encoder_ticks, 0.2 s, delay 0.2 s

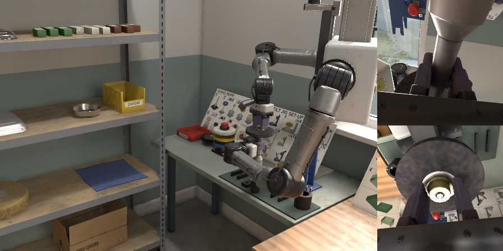R joints 89 20 -109 127 78 -75 -130, 330 -29 328, 0 1 -100, 85 -52 0, 36. L joints 13 17 -40 94 110 -76 -87, 327 -32 238, -43 -90 0, 90 -43 -1, 24. Torso joints 453. Base. Camera -45 1590 888, 38 -86 -33, -91 -41 2
3063,2281,813,3496,2932,1192,568,36,2191,2237,1593,3113,3300,1180,1060,24,453,0,0,2048

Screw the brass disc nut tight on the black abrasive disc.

3064,2281,812,3496,2932,1195,495,23,2192,2237,1593,3114,3300,1181,1061,0,454,0,0,2048
